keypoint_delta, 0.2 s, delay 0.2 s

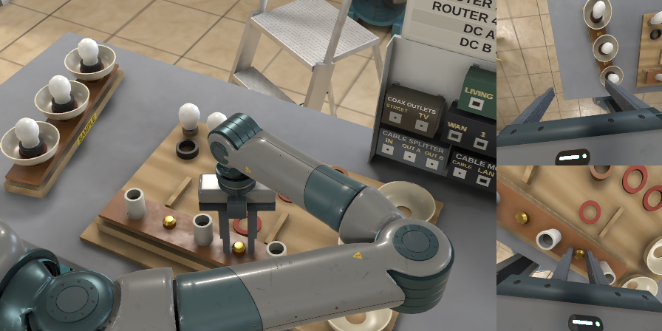R -24 985 803, 0 100 0, 100 0 -1, 33. L -590 712 1193, 0 100 0, 90 0 -43, 128. Base. Camera 1917, 0 70 72, 100 1 0

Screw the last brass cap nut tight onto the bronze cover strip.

R500500500522500496479500504 L500500500 B500500500
